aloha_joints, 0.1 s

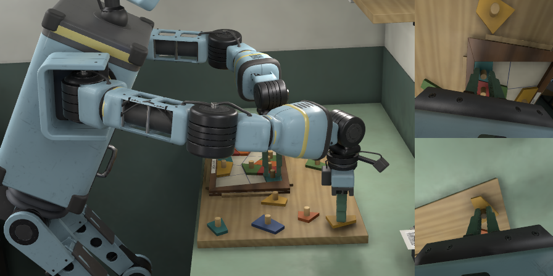R joints 112 40 -97 67 -89 80 -143, 619 -332 50, -1 0 -100, -18 -98 0, 13. L joints 113 -3 -99 73 89 -81 -21, 491 -86 55, 0 0 -100, -99 14 0, 21. Torso joints 406. Base. Camera 324 -1715 799, 0 93 -37, 100 -2 -6
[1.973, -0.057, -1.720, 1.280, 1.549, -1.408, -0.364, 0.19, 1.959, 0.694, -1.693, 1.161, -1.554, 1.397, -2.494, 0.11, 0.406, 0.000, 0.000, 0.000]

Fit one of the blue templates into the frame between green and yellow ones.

[2.012, -0.026, -1.698, 1.309, 1.577, -1.437, -0.314, 0.19, 2.002, 0.708, -1.682, 1.220, -1.546, 1.442, -2.407, 0.06, 0.406, 0.000, 0.000, 0.000]
